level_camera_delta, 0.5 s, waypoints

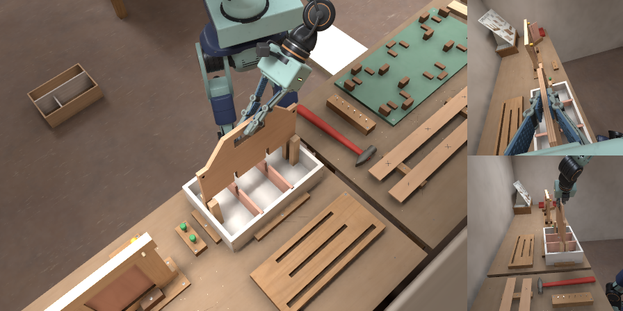R -43 768 564, -58 66 -48, -64 0 77, 12. Base. Camera 1092, -9 84 53, 99 10 0

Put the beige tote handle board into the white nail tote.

R500512500500500502488 B500500500
